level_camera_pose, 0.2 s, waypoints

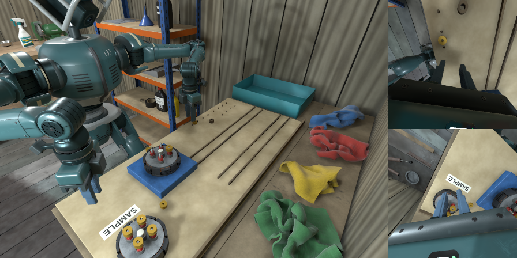R -241 404 328, -1 100 0, -8 0 100, 22. L -19 481 814, 1 100 -1, 51 -2 -86, 34. Base. Camera 567, -1 56 83, 100 1 0
R440601332499600500492500600022 L495620454501600499551498414034 B500500500

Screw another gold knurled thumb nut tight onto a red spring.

L498625464501600499573498431034
